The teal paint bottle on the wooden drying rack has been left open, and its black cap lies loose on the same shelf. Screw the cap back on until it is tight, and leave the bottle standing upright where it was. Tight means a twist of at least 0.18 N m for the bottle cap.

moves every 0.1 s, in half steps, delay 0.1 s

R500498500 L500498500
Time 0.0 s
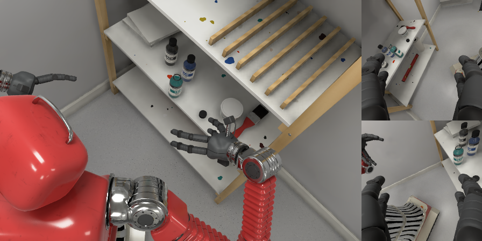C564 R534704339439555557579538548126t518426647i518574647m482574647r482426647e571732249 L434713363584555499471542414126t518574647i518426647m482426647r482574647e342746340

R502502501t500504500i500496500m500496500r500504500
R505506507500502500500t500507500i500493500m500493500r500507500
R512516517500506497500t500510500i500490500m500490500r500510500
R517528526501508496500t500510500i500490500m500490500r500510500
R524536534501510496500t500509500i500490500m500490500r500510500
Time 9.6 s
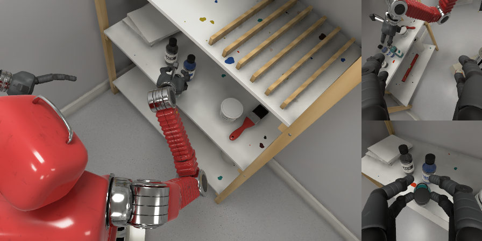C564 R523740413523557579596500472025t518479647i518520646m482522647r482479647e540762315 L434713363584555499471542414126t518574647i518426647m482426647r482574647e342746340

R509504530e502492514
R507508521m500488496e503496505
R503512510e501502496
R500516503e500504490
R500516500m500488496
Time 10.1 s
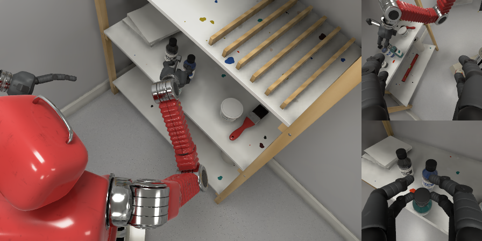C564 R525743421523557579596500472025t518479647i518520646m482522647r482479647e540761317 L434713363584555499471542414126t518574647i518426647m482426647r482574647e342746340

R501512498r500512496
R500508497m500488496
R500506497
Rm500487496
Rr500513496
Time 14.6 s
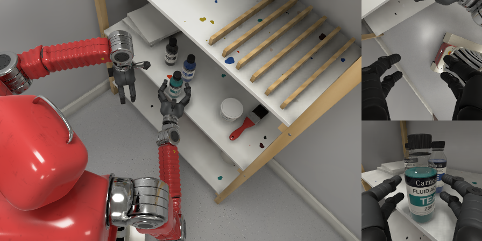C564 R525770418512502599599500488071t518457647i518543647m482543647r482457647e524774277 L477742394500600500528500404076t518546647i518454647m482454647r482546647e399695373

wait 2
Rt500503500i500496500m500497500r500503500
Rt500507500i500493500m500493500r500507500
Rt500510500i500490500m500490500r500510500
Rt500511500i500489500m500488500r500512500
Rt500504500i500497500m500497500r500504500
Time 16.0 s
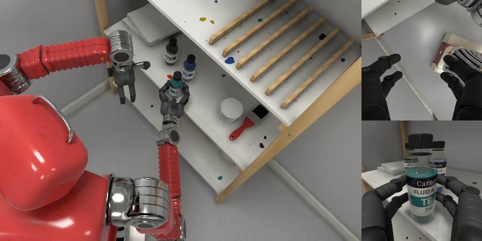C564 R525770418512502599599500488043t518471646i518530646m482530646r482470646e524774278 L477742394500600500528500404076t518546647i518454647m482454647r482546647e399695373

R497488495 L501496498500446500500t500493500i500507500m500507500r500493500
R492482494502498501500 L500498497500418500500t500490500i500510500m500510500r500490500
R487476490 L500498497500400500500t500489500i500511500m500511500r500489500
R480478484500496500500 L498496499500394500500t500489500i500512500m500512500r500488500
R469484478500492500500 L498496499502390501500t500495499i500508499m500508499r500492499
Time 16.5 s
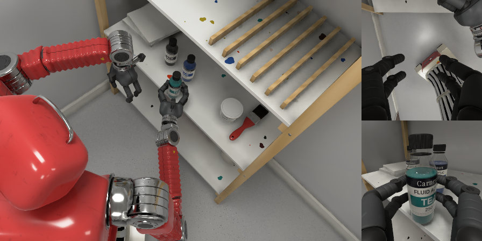C564 R523768417511502599599500489043t518471646i518530646m482530646r482471646e525774276 L477742394500600499575500433057t518536647i518463647m482463647r482537647e399696373

R455494473500486500500 L500498500502388501500t500481495i500527492m500527492r500473492e502516497
R445502470500482500500 L501498498500390500500t500498500i500501500m500501500r500499500
R442508467501480498500 L500496497500392500500t500494500i500508499m500508499r500492499
R439512465503478500500 L500496497500390500500t500507502i500490503m500490503r500510503
R436514465502478501500 L500496497500388500500
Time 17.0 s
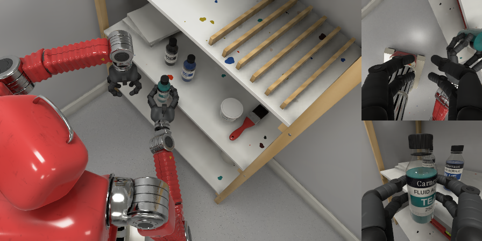C564 R511768410498502600600500502043t518471646i518530646m482530646r482471646e528772270 L477742394500600500596500529030t518524646i518478645m482478645r482522645e400699372

R436514465500478500500 L500498500502390501500t500504501e507518495
R436514465500478500500 L500498500502390501500
R436512465500476500500 L500498497500388500500
R437512466500476500500 L500496497500390500500
R437514466500478500500 L501496498500388500500
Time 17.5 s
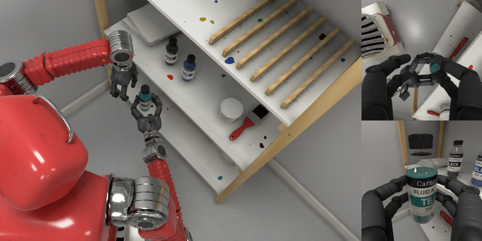C564 R493772400477502597597500523043t518471646i518530646m482530646r482471646e531770265 L477742394500600500524500597039t518528647i518473646m482473646r482527646e401703371

R445512470500482500500 L501496498500390500500e508522493
R454508474500484500500 L498498499500390500500
R466506481500488500500 L500498497500390500500
R479502488500492500500 L500498497500394500500
L501498498500412500500e500496500
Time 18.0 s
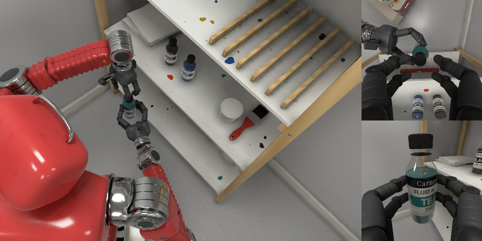C564 R479776393462502592592500538043t518471646i518530646m482530646r482471646e533769263 L477742394500600500429500570040t518528647i518472646m482472646r482528646e403708370

R498496499500498500500 L500496500500434500500e491474508
L498496499500464500500
L498498499500486500500
hold
hold
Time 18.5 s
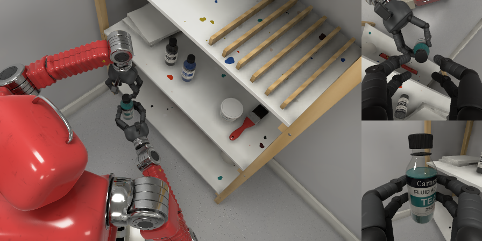C564 R477776393460502592592500540043t518471646i518530646m482530646r482471646e534768264 L477742394500600500404500526040t518528647i518472646m482472646r482528646e402706370

R500496497 L500502497t500498500i500501500m500501500r500499500e495492503
L501512498t500495500i500504500m500504500r500496500e492490504
L500524500t500495500e492492504
L501534498499500502500t500499500i500501500m500501500r500499500e490494503
L500540497t500494498i500508498m500508498r500492498e492496504
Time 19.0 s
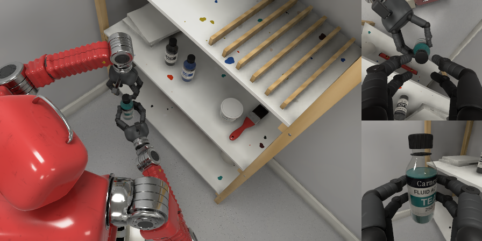C564 R477776392460502592592500540043t518471646i518530646m482530646r482471646e534768264 L477745394500600500404500526033t518524647i518475646m482475646r482525646e401705371

L498538499t500499500i500501500m500501500r500499500
L498532499t500496499i500505499m500505499r500495499
L500522497t500489496i500515495m500515495r500485495
L501514498t500501501i500499501m500499501r500501501
L501508498
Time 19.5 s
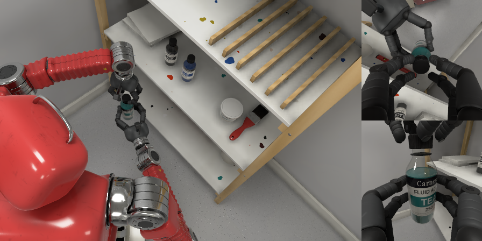C564 R477776392460502592592500540043t518471646i518530646m482530646r482471646e534768264 L477755393499600499403500526014t518515644i518485644m482486644r482514644e399707371

Lt500508503i500490504m500490504r500510504
Li500495501m500495501r500505501
Lt500498500i500501500m500501500r500499500
Lt500493500i500507500m500506500r500494500
Lt500494500i500510500m500510500r500490500
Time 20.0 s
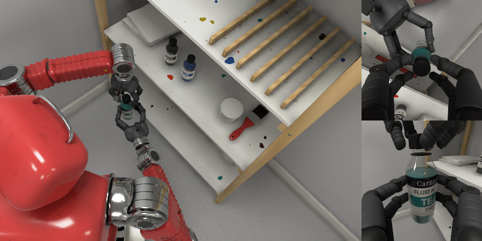C564 R477776392460502592592500540043t518471646i518530646m482530646r482471646e534768264 L477756394499600499403500526029t518522647i518477647m482478647r482522647e399707371

Lt500494500i500505500m500505500r500495500
Lt500494500i500506500m500506500r500494500
Lt500495498i500506498m500506498r500494498
Lt500491496i500515494m500513495r500487495
Lt500490495i500517492m500515493r500486493
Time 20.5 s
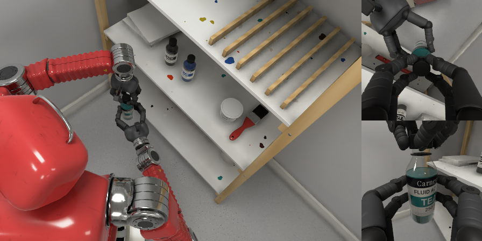C564 R477776392460502592592500540043t518471646i518530646m482530646r482471646e534768264 L477756394499600499403500526012t518514647i518486647m482487646r482513646e399707371

Lt500488494i500519491m500516492r500484492
Lt500487494i500521490m500517492r500482491
hold
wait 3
L498494499
Lm500516491
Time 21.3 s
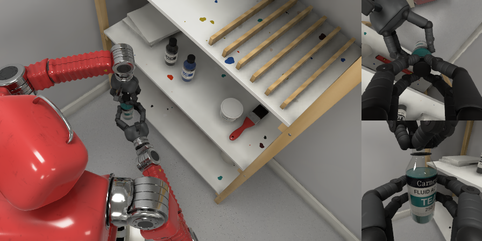C564 R477776392460502592592500540043t518471646i518530646m482530646r482471646e534768264 L477756393499600499404500526006t519511645i518489645m482491645r482510645e399707371

Lt499487494i500521490m500517491r500481491
hold
hold
hold
L500502500500502500500
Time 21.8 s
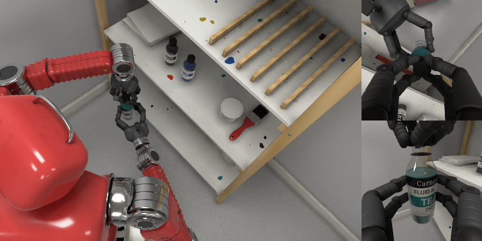C564 R477776392460502592592500540043t518471646i518530646m482530646r482471646e534768264 L477756394499600499403500526006t519511645i518489645m482492644r482510645e399707371

L500504500500508500500
L500502497500518500500
L498496499500538500500t498488494i500521489m500518491r500480490
L498496499500558500500t498489495i500519490m500516492r500482491
L498498499500580500500i500519491m500516493
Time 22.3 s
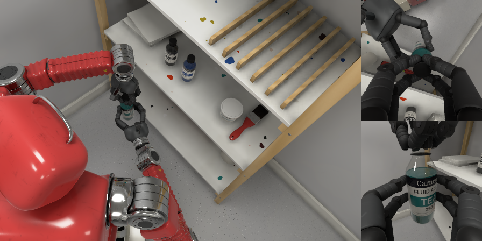C564 R477776392460502592592500540043t518471646i518530646m482530646r482471646e534768264 L477757394499600499411500546001t520507644i518491645m482493644r482509645e399707371

L498498499500598500500m500517492r500481491
L498496499500606500500t498490496i500518492m500515493r500483492
L500496500498608499500
R501496498 L500498500498608499500m500515493
L498498499501606498500t498496498i500511496m500507498r500491497
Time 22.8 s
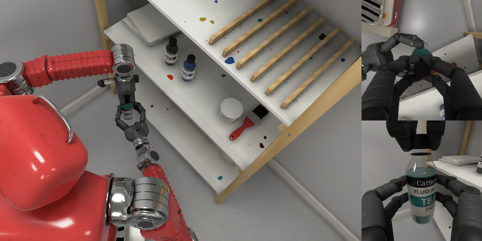C564 R477776393460502592592500540043t518471646i518530646m482530646r482471646e534768264 L477757394499600499483501599001t521507645i518490645m482493644r482509645e399703372

Rt500525491i500462483r500536485 L498496499501610498500t498500500i500506499m500502500r500495499
L498496499500608500500t498501501i500503500m500499501r500498500
L500498500500608500500t498502501i500502500m500498501r500499500
L500498500500608500500
L500498500498608499500t498500500
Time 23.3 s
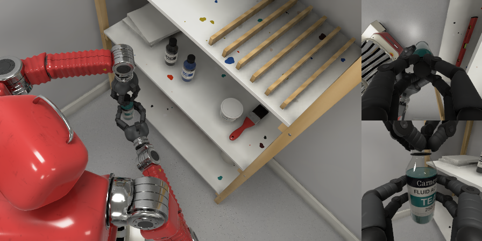C564 R477777393460502592592500540043t518471646i518530646m482530646r482470646e535768264 L477757394499600499574501567005t520509646i518489647m482491645r482511646e398700372

L501498498498610499500
L501498498500610497500t498501500i500502499r500499500
L500496497501606498500
L498496499500608500500
L500498500498610499500
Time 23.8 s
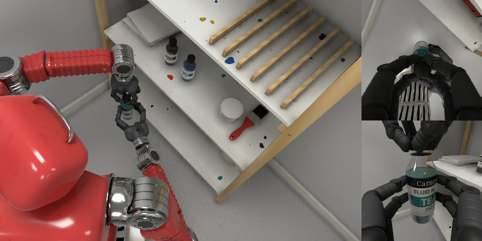C564 R477776393460502592592501540043t518471646i518530646m482530646r482470646e534768264 L477757394499600499592501462005t520510646i518489646m482491645r482511647e398697373

L501498498498606499500i500501500
L501498498501606498500
L501496498501606498500
L500496497498602499500
L498496499498594499500i500502499
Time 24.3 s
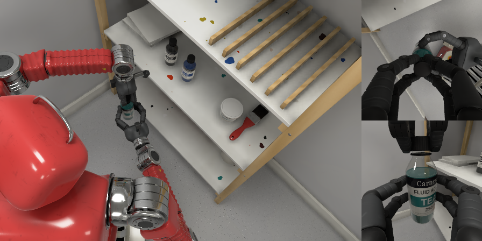C564 R477776393460502592592500540043t518471646i518530646m482530646r482470646e534769264 L477757394500600500529500404006t520510646i518489647m482491645r482511647e398696373

L500496500500586500500
L501496498500574500500
L500498497500566500500
L500498497500556500500
L498496499500546500500
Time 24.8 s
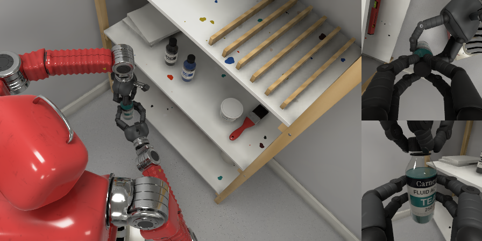C564 R477776392460502592592500540043t518470646i518529645m482530646r482470646e534769263 L477757394499600499455499411005t520509646i518488647m482492645r482512647e398695373

L501496498500526500500
L500496497500510500500
hold
hold
L500496500498512499500
L500496500498522499500
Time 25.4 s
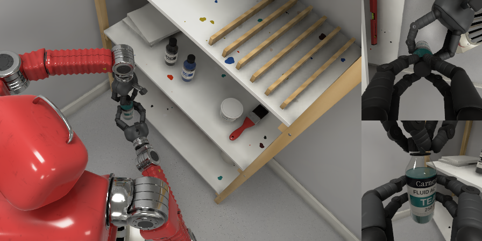C564 R477776392461502592592500539043t518470646i518529645m482529646r482470646e533769263 L477757393499600500446499416005t520509646i518488647m482492645r482513647e398695373

L500496497500522500500
L500496497500520500500
L500496497500514500500
hold
hold
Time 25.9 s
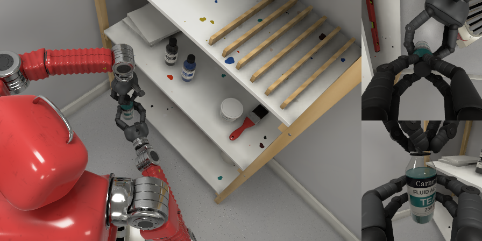C564 R477776393461502592592500539043t518470646i518529645m482529645r482470646e533769263 L477757394499600499433499425005t521508645i518487647m482493645r482513647e398695373

Lt499502501
Lt499505501i500500499m500494501r500500499
Lt499510501i500494500m500489502r500506500
Lt497514501i500491500m500485502r500509500
Lt497514501i500491500m500484502r500509500
hold
Lm500497500
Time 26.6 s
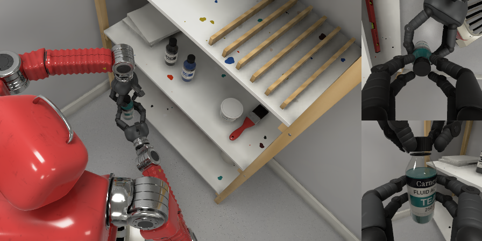C564 R477776393460502592592500540043t518470646i518529645m482529646r482470646e534769263 L477757393499600499433499426027t518522646i518479646m482479647r482521647e398695373

Li500499500r500501500
Lt500502500i500498500m500498500r500502500
L500492500t500505500i500494500m500495500r500506500
L500486500t500508500i500491500m500491500r500509500
L500474497t500508500i500491500m500492500r500509500
L500464497m500494500
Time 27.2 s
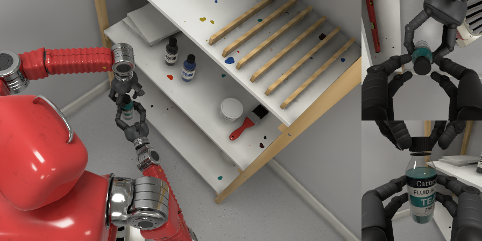C564 R477776393460502592592500540043t518470646i518529645m482529646r482470646e534768264 L477755394499600499432499426042t518529646i518471646m482471647r482529647e398693373

L492452497
R501496498 L485446493r500501500
R508494503500502500500 L468448485
R520490510500506500500 L452452477
R536486518500514500500 L435458469
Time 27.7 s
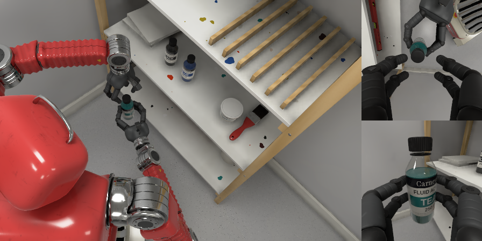C564 R478776393460502592592500540043t518470646i518529645m482529646r482470646e534768264 L474744392499600499432499426050t518533646i518467646m482467647r482533647e394688374

R553482526501518498500 L426462465
R565478533501522498500 L429470467
R575476541500526500500e485506513 L438476472
R576476539500528500500e485508516 L456484478
R578476540500528500500e484510520 L473488486
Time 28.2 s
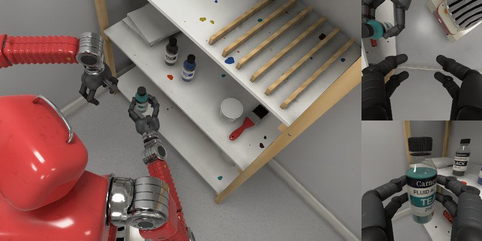C564 R496771402480502598598500520043t518470646i518529645m482529646r482470646e531770266 L454735384500600499432499426050t518533646i518467646m482467647r482533647e373684374

R579478542500528500500e482512526 L488494493
R578476540501528498500e479510530 L497494498500500500500
R573480537501526498500 Le500508500
R566484536500522500500
R552496531500516500500
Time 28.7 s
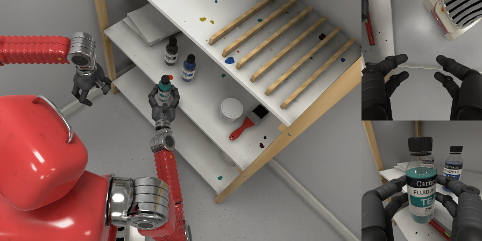C564 R515767412502502600600499498043t518470646i518529645m482529646r482470646e528772273 L452734383500600499433499426050t518533646i518467646m482467647r482533647e371684374

R537506521500510500500
R523512513500506500500 L500498497
R511512509
R505508504
hold
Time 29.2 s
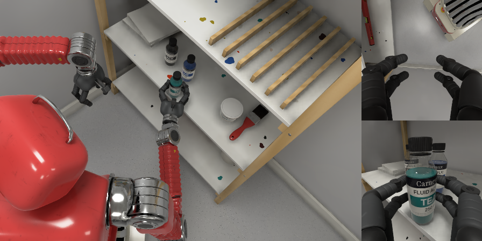C564 R525769418511502599599499489043t518470646i518529645m482529646r482470646e524774278 L452734382499600499432499426050t518533646i518467646m482467647r482533647e371685374

R500498497
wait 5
L500498500
hold
hold
hold
Rt500513497i500480495m500480495r500520495
Rt499500500i500499500m500499500r500501500
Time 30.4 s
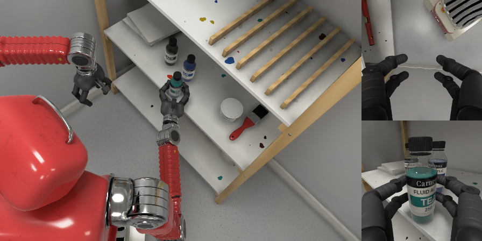C564 R525770418511502599599499489043t518470646i518529645m482529646r482470646e524774278 L452734383499600499432499426050t518533646i518467646m482467647r482533647e371685374

Rt500499500i500501500m500501500r500499500
hold
Rt500500499m500499500
R500498500i500499500m500499500r500501500
Rt500496500i500503500m500503500r500496500
Rt500492501i500506500m500507500r500493500
